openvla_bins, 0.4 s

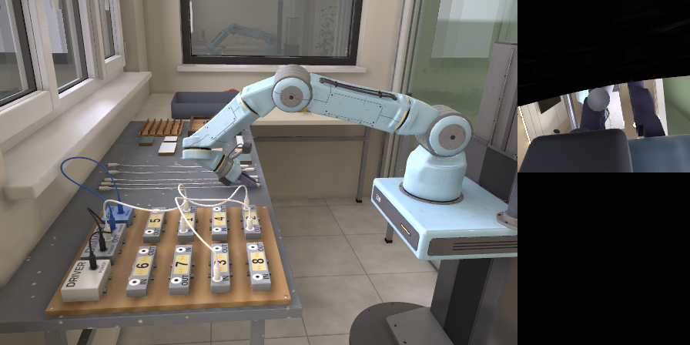R -19 34 1218, 80 52 29, -10 -37 92, 21. Camera 500, 2 -93 -37

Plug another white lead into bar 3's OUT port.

128 128 132 127 128 128 0
